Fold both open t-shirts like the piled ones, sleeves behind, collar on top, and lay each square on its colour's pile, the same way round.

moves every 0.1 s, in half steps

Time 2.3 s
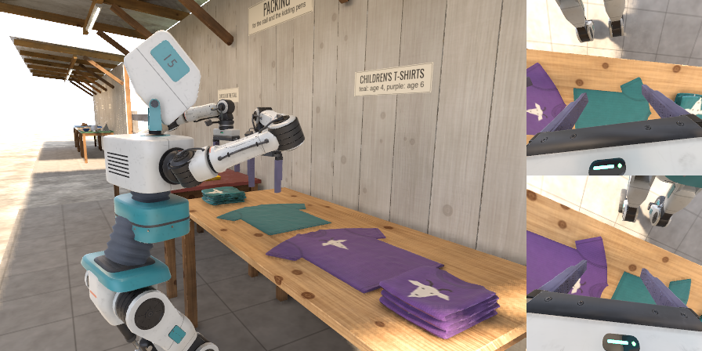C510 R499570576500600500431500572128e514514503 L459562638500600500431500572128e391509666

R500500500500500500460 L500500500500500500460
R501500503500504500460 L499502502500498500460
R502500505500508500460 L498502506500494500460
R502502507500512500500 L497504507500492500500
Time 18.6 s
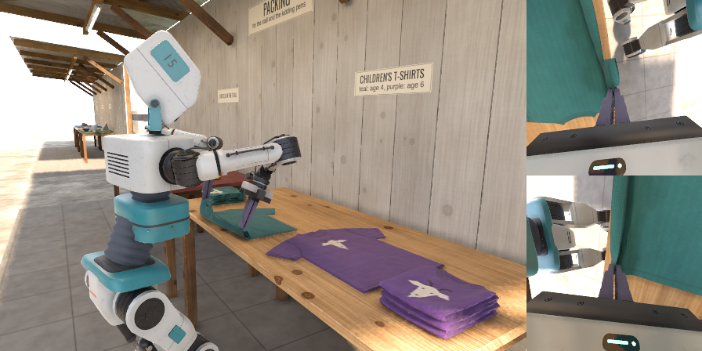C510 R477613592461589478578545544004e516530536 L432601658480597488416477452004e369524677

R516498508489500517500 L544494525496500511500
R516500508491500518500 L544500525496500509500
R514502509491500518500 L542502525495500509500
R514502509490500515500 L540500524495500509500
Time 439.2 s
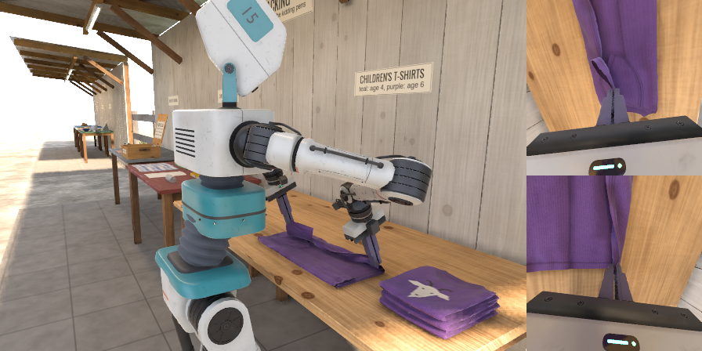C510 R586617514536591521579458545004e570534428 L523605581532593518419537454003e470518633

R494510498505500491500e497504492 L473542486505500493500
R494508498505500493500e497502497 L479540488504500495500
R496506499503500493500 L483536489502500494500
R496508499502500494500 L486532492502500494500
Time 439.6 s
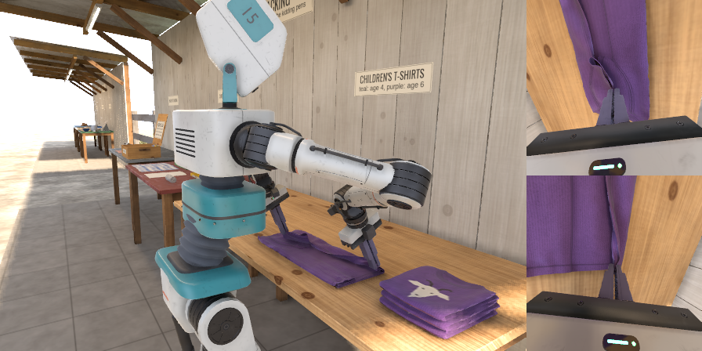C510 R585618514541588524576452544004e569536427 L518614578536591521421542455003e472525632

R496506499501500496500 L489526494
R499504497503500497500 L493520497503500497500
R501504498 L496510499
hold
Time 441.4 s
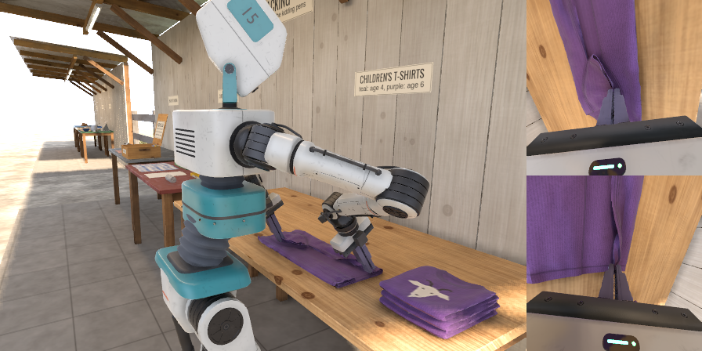C510 R581620511548583527572444542004e567539424 L515620577541588523423547456003e474533630

R498500499 L500500500
hold
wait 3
R502500501500500500518 L500500500500500500519
hold
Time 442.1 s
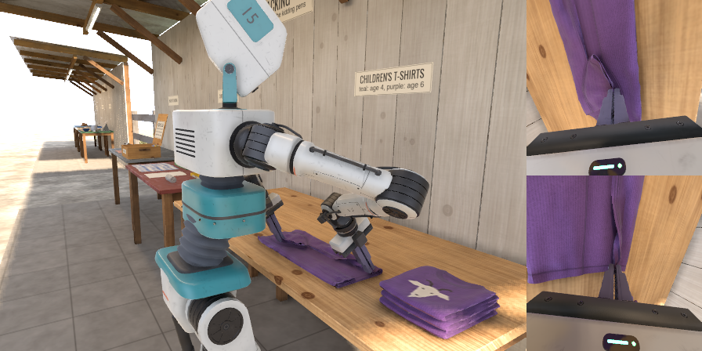C510 R581620511549583527572444541004e567539424 L515620577540589523423547456003e474533630

hold
hold
hold
hold
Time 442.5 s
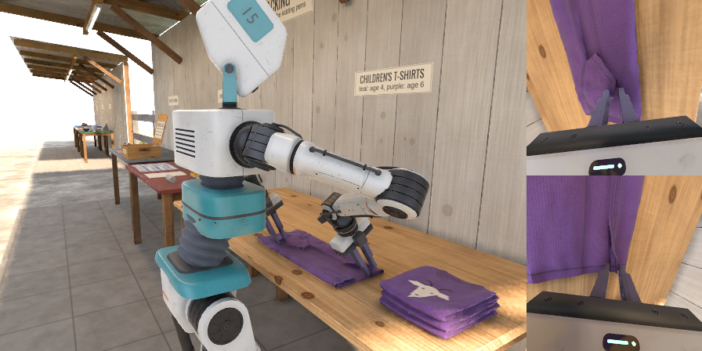C510 R581620511549583527572444541022e567539424 L515620577540588523423547456022e474533630

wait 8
R496500499 L496500499
R493500495499500502500 L493500495
R489502494499500504500 L489500494
R489502494499500504500 L488500491497500501500
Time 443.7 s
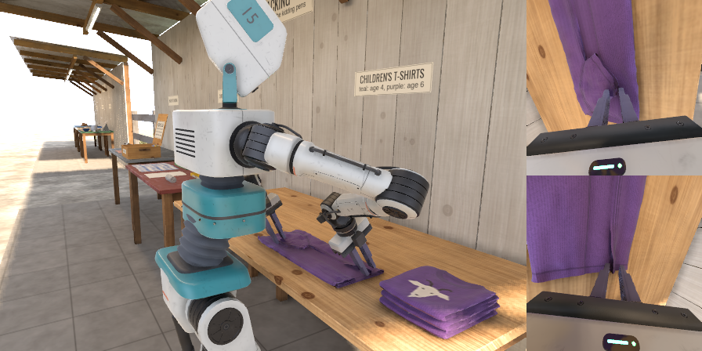C510 R579620511548584527572445542022e567539424 L514620576540588523423547456022e474534630

R486502492498500506500 L486500491497500503500
R483502489498500506500 L484500492499500504500
R483500489495500507500 L480500490498500506500
R479502488495500509500 L479500488498500506500
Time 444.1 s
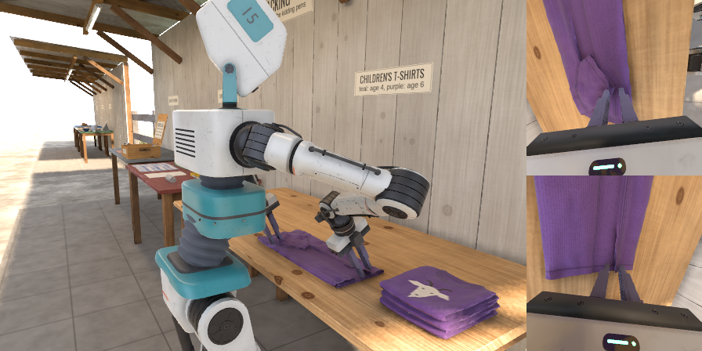C510 R576621508544586525575450543022e566539423 L510620574538590521422543455022e474534630

R476500489496500509500 L479500488496500505500
R475500486495500509500 L477500487495500507500
R475500486494500511500 L475500486496500509500
R475500486493500512500 L477500487496500509500
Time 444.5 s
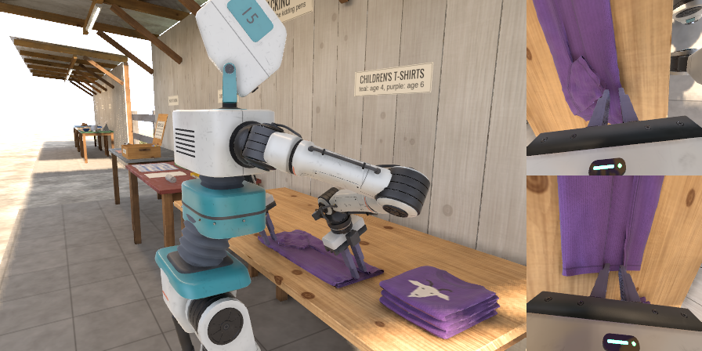C510 R571621505537590522578457545022e566538422 L505620571533593519420538454022e474535629

R479500488492500514500 L483500489495500509500
R482500491492500514500 L488498493494500511500
R488492493492502514500 L496492499493498512500
R491482496492504516500 L503484503491496514500e489466511
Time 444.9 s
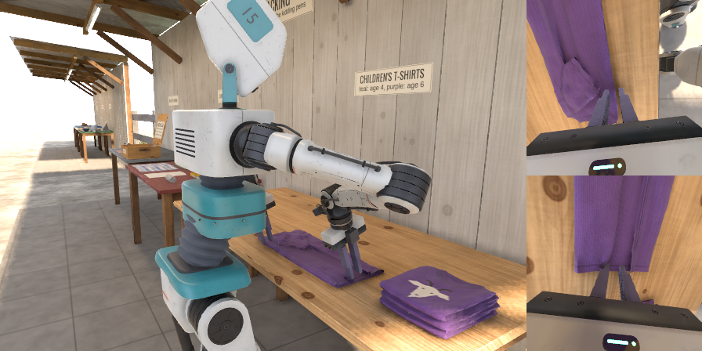C510 R566620503528595516583468547022e567536422 L502619569525596515417529452022e473533630

R492470499491506518500 L504472506490494515500e485456516
R490460503490506520500 L506464507490494515500e484456513
R492456505490508520500 L510462508491492514500e482462513
R491460507492510516500e514476520 L512464509491488512500e485466511
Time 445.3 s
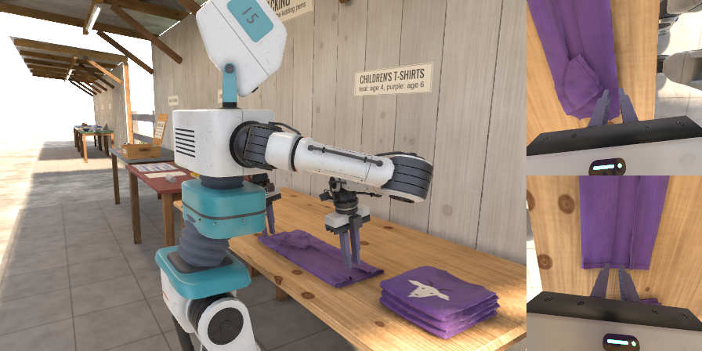C510 R565612504514599508588484544022e569531425 L504611571514599508417516446022e469524633

R487466506495512513500 L514468509491486512500
R486472508496516511500 L518472509492484510500
R484476513496518509500 L525476512493480506500
R482478519496520509500 L533480515495476507500
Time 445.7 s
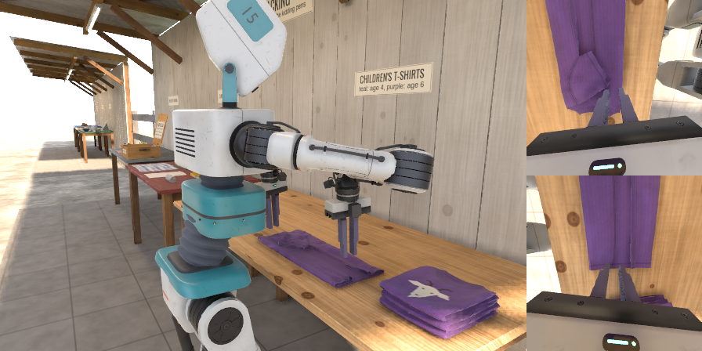C510 R561605506506600504594493534022e572528430 L508605573506600503424507435022e467519634

R479480522497522507500 L537482516495474507500
R479482522498524506500 L539482517496472505500
R481486523499524504500 L540484517497470503500
R481488523499522504500 L539488517499472502500
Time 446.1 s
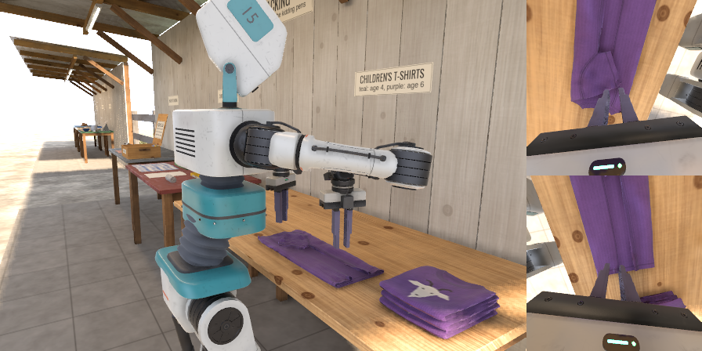C510 R557601511502600501599498516022e574528437 L516601577502600500440501420022e469517633

R481490521499520504500 L536492513499476502500
R485494518499518502500 L530494511499478502500
R488496515500514500500 L524494509500482500500
R489496511500510500500 L519496507501486498500
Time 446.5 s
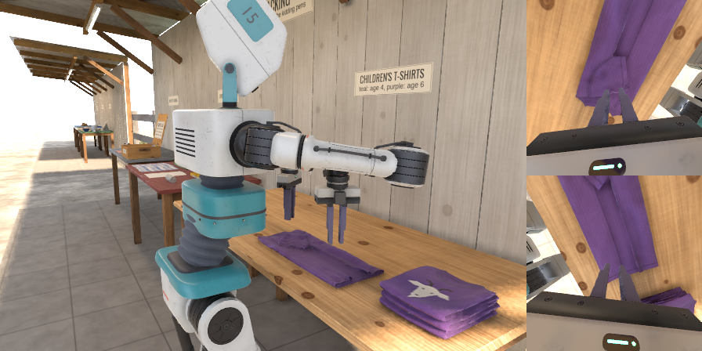C510 R553599515500600500600500502022e575528443 L523599579500600500455500411022e472517632

R496498505500506500500 L511498504
R499500502 L503500503500498500500
hold
hold
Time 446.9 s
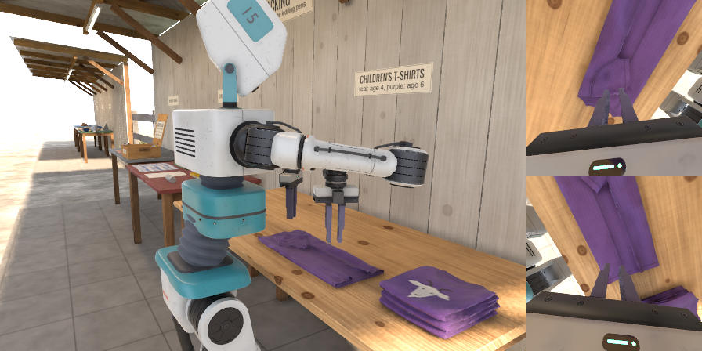C510 R553599515500600500600500500022e575529444 L525599580500600500458500409022e472517632

B500500501
B500500510
B500500527
R499500502 B500500544
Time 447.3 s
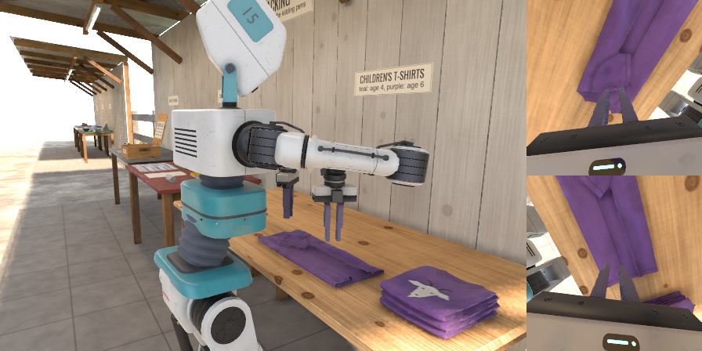C510 R552599520500600500600500505022e577529448 L520599583500600500463500407022e467517632

L497500501 B500500555
R499500502 B500500559
B500500555
B500500544
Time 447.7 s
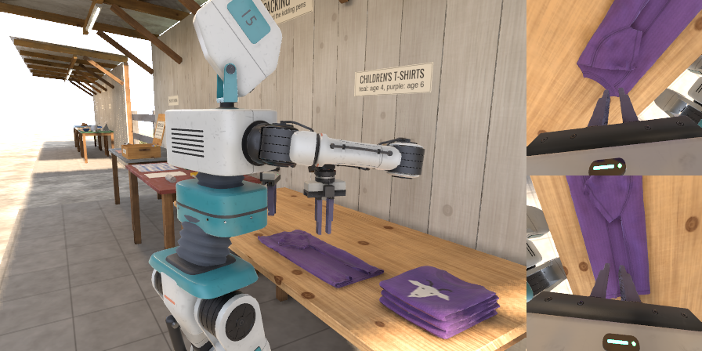C510 R547599537500600500597500523022e585529470 L505599593501600500479500402022e444517632

B500500529
R501500498
L503500499
hold
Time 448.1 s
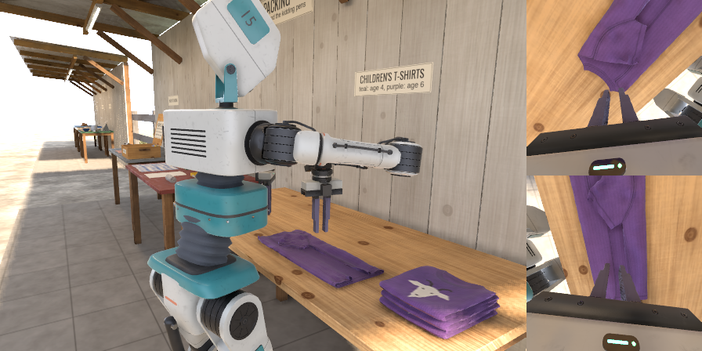C510 R546599539500600500597500526022e587529476 L502599594501600500483500402022e438517631

hold
R500500500
hold
hold
R495500502500506500520 L507500505500496500520
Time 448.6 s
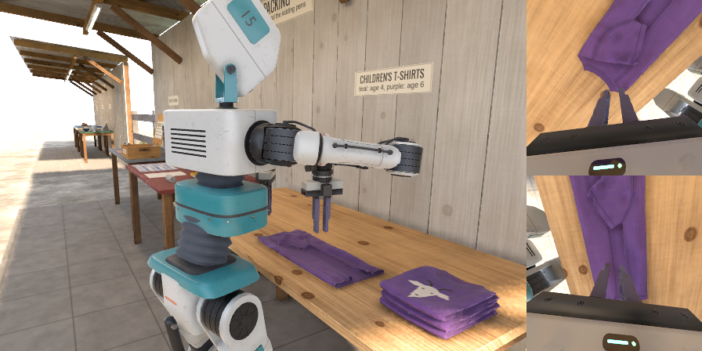C510 R546599539500600500597500526022e587529476 L502599594500600500482500402022e438517631

R489500507500512500500 L514500508500492500500
R486500510500514500500 L519500512499490502500
R485500511500518500500 L523500513499488502500
R480500514500522500500 L528500515500486500500
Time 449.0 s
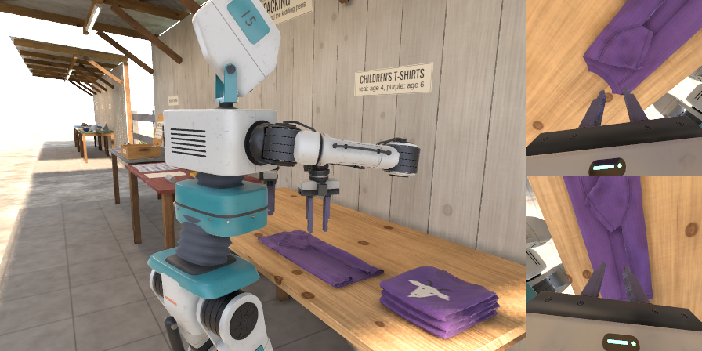C510 R543599541500600500599500515042e586529479 L506599597499600500490500401042e441517631

R477500515500526500500 L532502518500484500500
R474500518501530498500 L535502520499484502500
R471502521501532498500 L537502521499482502500
R467502526502534501500 L540502524499480502500
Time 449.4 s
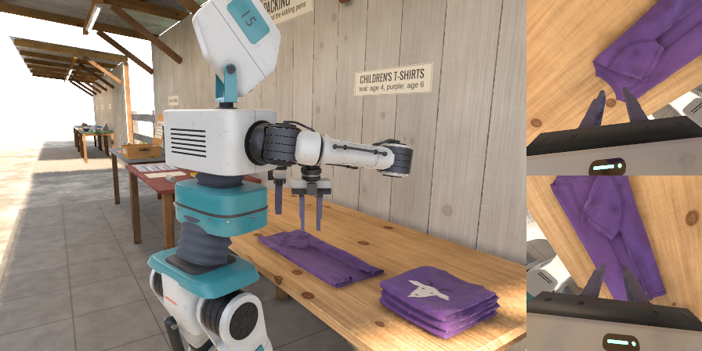C510 R537599545501600500600499492042e584531487 L514599601498600499503499400042e447518629

R463502529502534501500 L540504524499478502500
R463504529500534500500 L539504521500478500500
R463504531501534498500 L537504521502480501500
R463502531503534499500 L533506519501482503500
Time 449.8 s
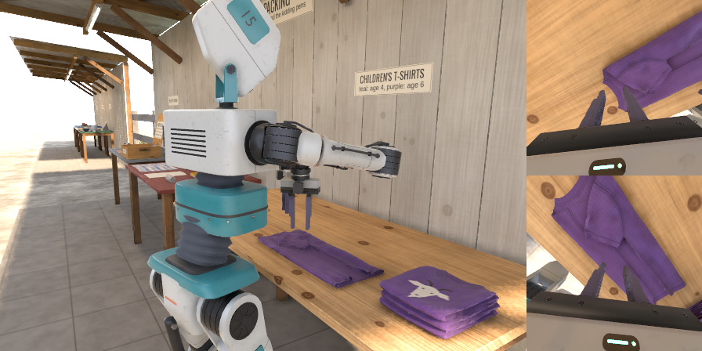C510 R529600552502600500594498466042e581534498 L523600606497600498519499402042e454520627

R465504531503532499500 L530506518499482502500
R464506533502530501500 L525506514500484500500
R463506535502528501500 L521506512500486500500
R465504536503528499500 L517506511500486500500
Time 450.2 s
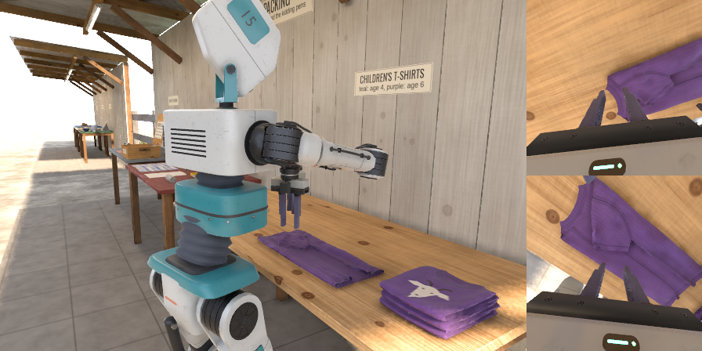C510 R521601559502600501583499445042e575536508 L528602609495600497532499405042e459521624

R467504537501526498500 L512508507502488501500
R464508540501524498500 L509510504500488500500
R461512545503526499500 L507510503500488500500
R457514550503526499500 L506512500500490500500
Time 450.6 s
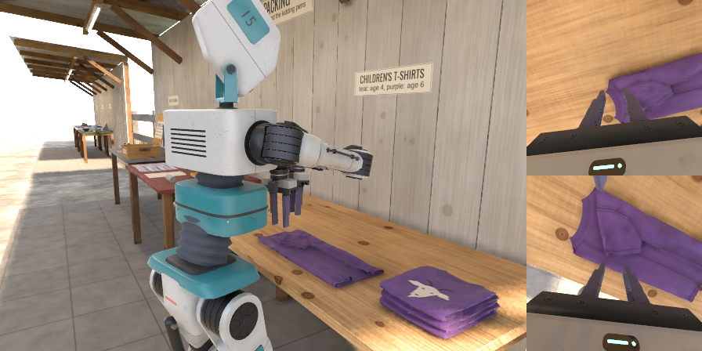C510 R513603568504600501570498429042e567538518 L531604611495600497541499409042e461522623

R456518554501524498500 L504516500497490501500
R458522555501524496500 L504520500497490501500
R460524553501522496500 L507522498498492499500
R463526546501518498500 L505522498498494499500
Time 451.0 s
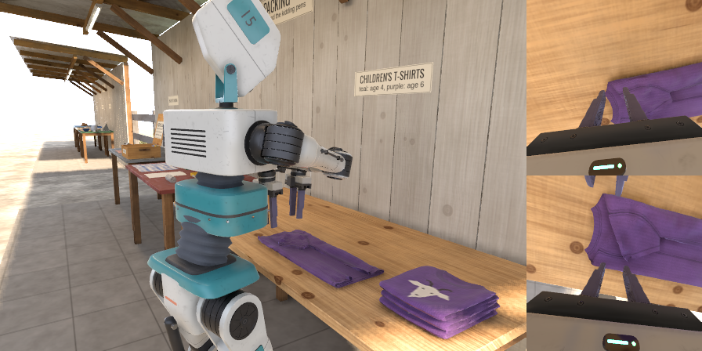C510 R503607580507600500556496417042e554540529 L532608610495600495547498412042e462525622

R471526538503514499500 L505522498498494499500
R480526529503508499500 L503524497
R488526519 L501526498
R494528511 L500526500
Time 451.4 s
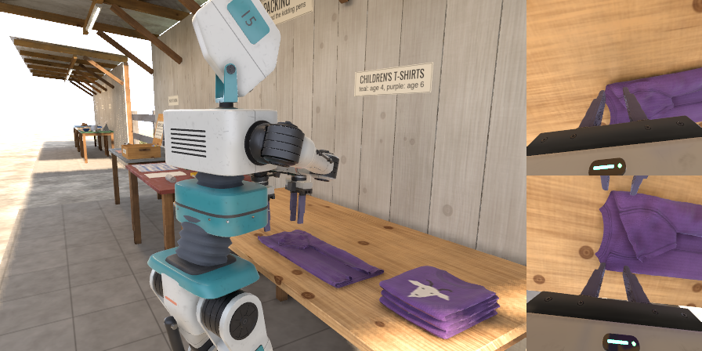C510 R498613587507600500550496413042e546543533 L533613610495600494550497413042e463528622

R495526507 L500524500
R498522506 L501524498
R499522504 L501522498
R497520501 L500520500
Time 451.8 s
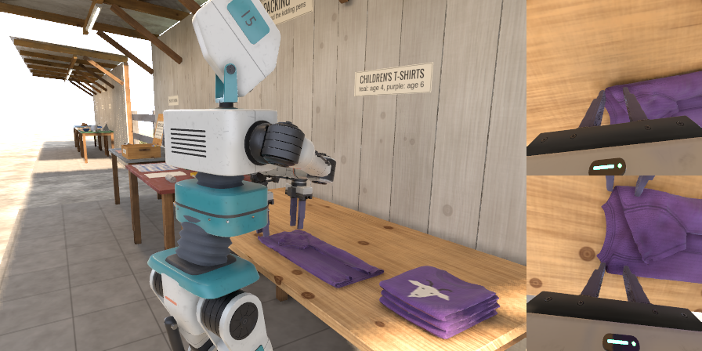C510 R498619588507600500550496414042e544545533 L533619610495600494550497413042e464531621

R499516502501502498500 L500518500
R499512502 L498514499
R500510500 L498510499
R500506500
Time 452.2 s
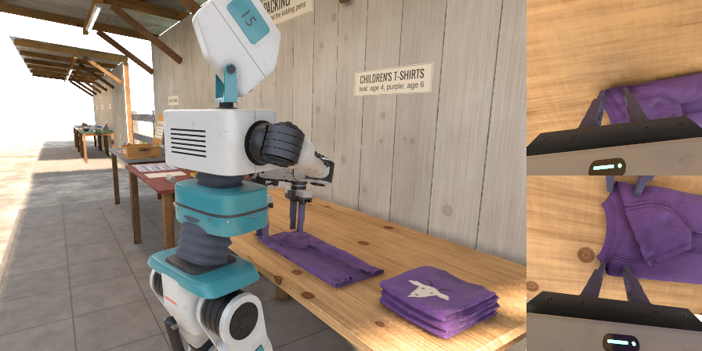C510 R497622588508600500549496413042e543546533 L532622610495600494550497413042e464532620

hold
hold
R501502498 L500500500
R500506500 L500506500
R498508499 L499512497
